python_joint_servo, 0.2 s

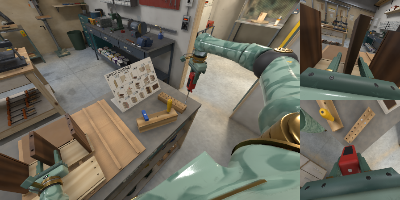R joints 88 66 -93 65 121 -101 -41, 466 -559 1146, 0 -2 -100, 94 -34 1, 42. L joints 47 44 -107 97 -17 -97 157, 481 263 1004, 98 14 -10, 14 -99 0, 50. Torso joints 513. Base. Head -30 45. Camera 93 -41 1553, 61 -35 -71, -50 -87 0
right.servo_j([1.541, 1.159, -1.624, 1.129, 2.120, -1.769, -0.707])
right.gripper.move(0.042)
left.servo_j([0.823, 0.762, -1.863, 1.686, -0.293, -1.694, 2.732])
left.gripper.move(0.050)
torso.move(0.513)
base.move(0.000, 0.000, 0.000)
head.move(-0.525, 0.786)

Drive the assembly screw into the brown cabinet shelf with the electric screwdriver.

right.servo_j([1.543, 1.160, -1.624, 1.131, 2.121, -1.771, -0.705])
right.gripper.move(0.001)
left.servo_j([0.861, 0.737, -1.879, 1.623, -0.284, -1.640, 2.739])
head.move(-0.522, 0.785)
